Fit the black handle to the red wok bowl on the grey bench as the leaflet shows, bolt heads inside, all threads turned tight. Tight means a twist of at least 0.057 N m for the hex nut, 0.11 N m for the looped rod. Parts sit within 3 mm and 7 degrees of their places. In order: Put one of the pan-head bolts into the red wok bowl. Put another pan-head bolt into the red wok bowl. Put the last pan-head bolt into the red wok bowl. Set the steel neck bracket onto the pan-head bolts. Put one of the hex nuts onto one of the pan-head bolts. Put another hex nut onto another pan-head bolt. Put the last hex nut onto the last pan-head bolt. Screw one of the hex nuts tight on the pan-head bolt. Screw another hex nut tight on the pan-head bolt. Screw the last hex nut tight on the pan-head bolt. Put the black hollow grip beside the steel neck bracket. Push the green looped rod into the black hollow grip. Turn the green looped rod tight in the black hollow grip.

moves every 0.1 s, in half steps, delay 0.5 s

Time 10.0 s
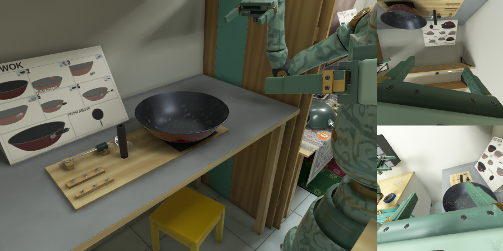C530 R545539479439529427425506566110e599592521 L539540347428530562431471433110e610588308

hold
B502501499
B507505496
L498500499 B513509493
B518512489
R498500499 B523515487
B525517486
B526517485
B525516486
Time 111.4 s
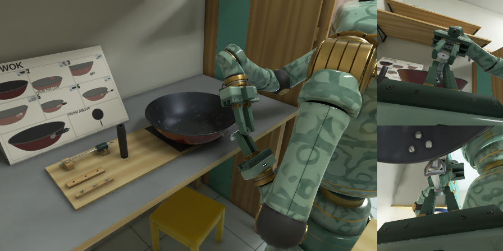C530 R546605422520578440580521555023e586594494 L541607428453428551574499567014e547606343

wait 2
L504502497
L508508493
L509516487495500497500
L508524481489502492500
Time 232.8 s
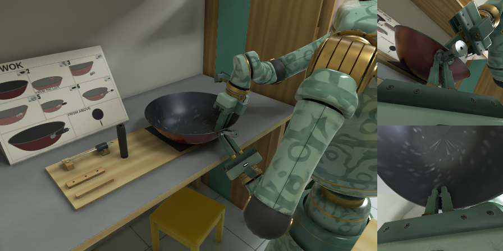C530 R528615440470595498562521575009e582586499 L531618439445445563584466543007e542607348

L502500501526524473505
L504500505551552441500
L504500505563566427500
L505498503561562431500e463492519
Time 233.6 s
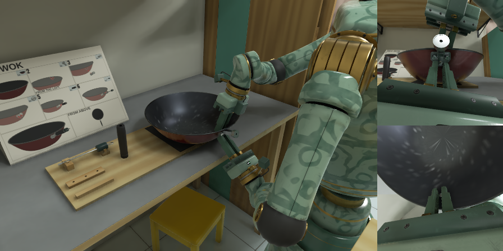C530 R528615440470595498563521575009e582586499 L530618439445444563566517573012e547608346

L497498496437436573500
L498498495439438569500e533506484
L499498497462460543500
L501500498487484516510
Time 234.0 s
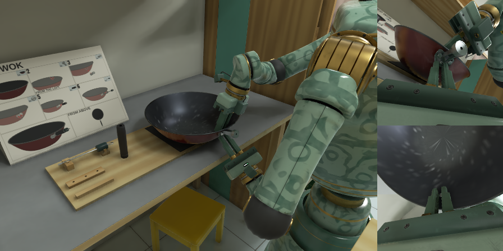C530 R528615440470595498562521575009e582586499 L531618439445445563584466543008e542607348

L500500500498498504505
hold
hold
hold
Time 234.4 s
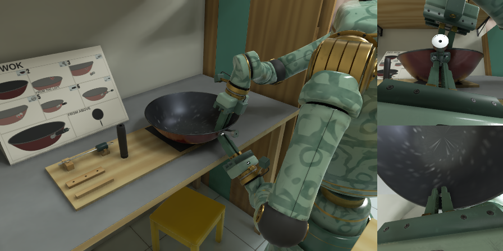C530 R528615440470595498563521575009e582586499 L530618439446445563559528575007e549608344

hold
L504498500525526470500
L505498503551552441500
L505498503561562431500e463492519
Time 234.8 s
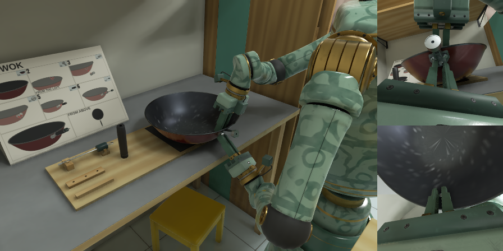C530 R528615440470595498563521575009e582586499 L530618439446445563552537577012e550608344

L504498502557558435500
L502498501536536458500
L502498501513514484488
hold
hold
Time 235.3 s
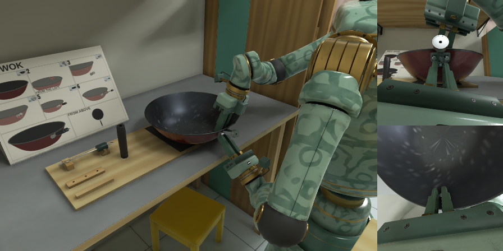C530 R528615440470595498563521575009e582586499 L530618439445445563571510570012e548608345

hold
L500500500497494505500
L500500500475474530500
L499500497451450555500e523506487
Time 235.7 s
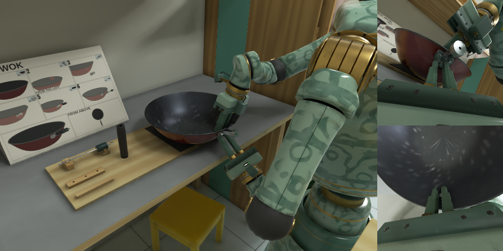C530 R528615440470595498563521575009e582586499 L531617439445445563583469545012e543606348

L497498496440440568500
L497498496443442565500
L499498497465464540500
L501500498488486514500
